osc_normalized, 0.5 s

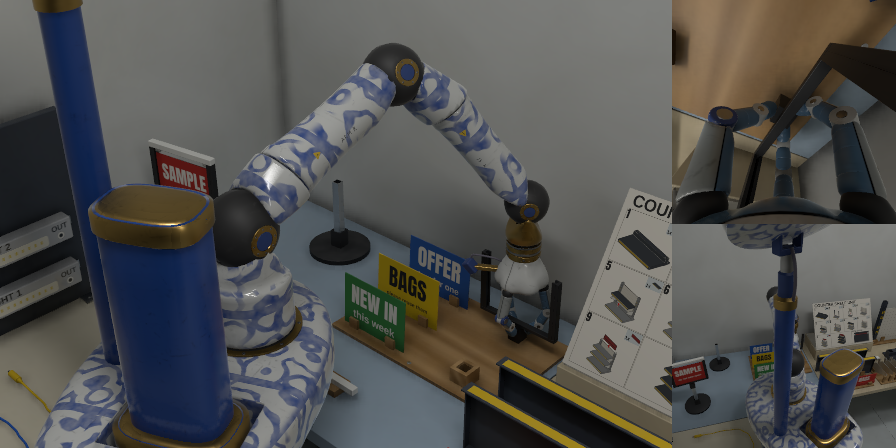R 412 -353 33, -1 0 -100, 90 -44 -1, 20, tips 0 -17 144, 17 9 144, -16 8 145. Base. Camera -1015 -550 1071, 81 30 -50, 33 -94 -4

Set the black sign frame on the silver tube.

[0.000, 0.000, 0.093, 0.000, 0.000, 0.000, 0.72, 0.000, 0.000, 0.000, 0.000, 0.000, 0.000, 0.000, 0.000, 0.000, 0.000, 0.000, 0.000]
